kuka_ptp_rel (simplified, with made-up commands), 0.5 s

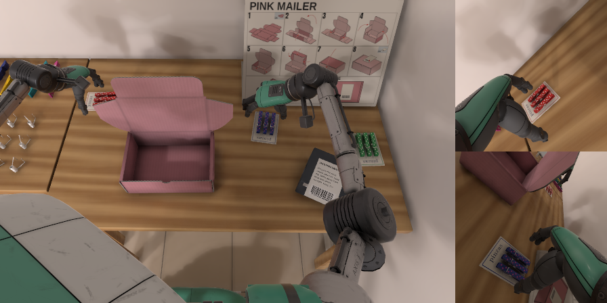R joints 63 35 -41 57 86 -74 -82, 639 -248 58, 20 -1 -98, 14 99 2, 88, tips 15 -5 125, 23 98 125, 6 98 125, -10 40 66, -22 39 60. L joints 69 39 -57 68 57 -57 14, 686 257 78, 0 -1 -100, -98 18 0, 88, tips 15 5 125, 23 -99 126, 7 -98 125, -10 -40 66, -21 -39 60. Torso joints 220. Base. Camera 110 -143 781, 49 0 -87, 0 -100 0

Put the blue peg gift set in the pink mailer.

R: PTP_REL {A1 0.06, A2 -0.08, A3 -0.04, A4 -0.14, A5 -0.03, A6 0.00, A7 -0.03}
L: PTP_REL {A1 2.26, A2 -7.94, A3 -0.86, A4 -11.47, A5 -6.74, A6 1.44, A7 7.57}
L: GRIP(88.6)
L: SET_index({index_x -1.0, index_y 2.0, index_z 0.2})
L: SET_middle({middle_x -1.1, middle_y 0.0, middle_z 0.0})
